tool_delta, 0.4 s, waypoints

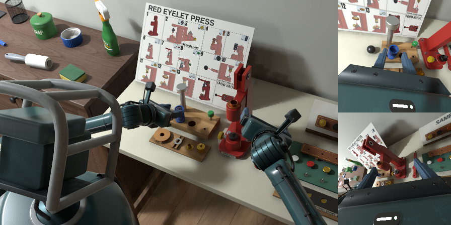R 165 828 740, 12 47 87, 85 41 -33, 100. L -87 976 950, 53 58 62, 76 0 -65, 40. Base. Camera 1877, -7 72 69, 99 10 0

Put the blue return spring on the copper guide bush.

R500501500 L491498539499500499500
